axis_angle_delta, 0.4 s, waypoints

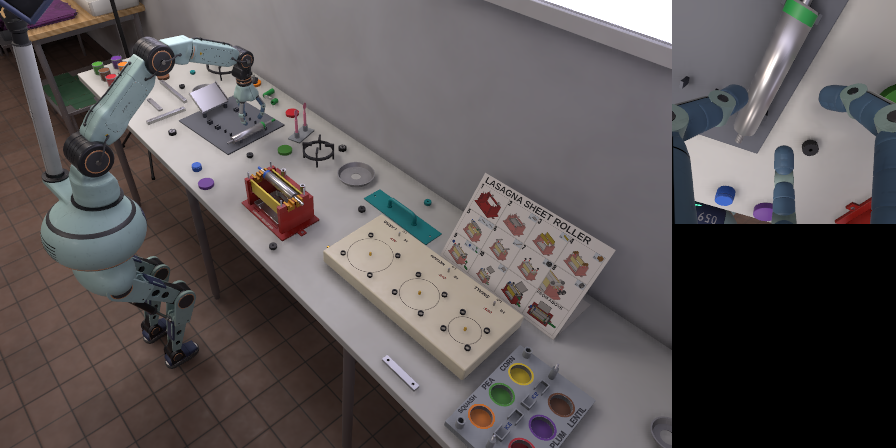R 600 -8 105, 1 -1 -100, -5 -100 1, 62, tips 0 -39 147, 33 19 147, -33 19 147. Base. Camera -454 -1532 1250, 52 51 -69, 70 -71 0

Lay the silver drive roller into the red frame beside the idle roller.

position: -0.4 0.8 -8.1; rotation: 0.16 0.27 0.95 3.5; gripper: 6.2; thumb: 0.0 0.0 0.0; index: 0.0 0.0 0.0; middle: -0.1 0.0 0.1
base: 0.0 0.0 0.0
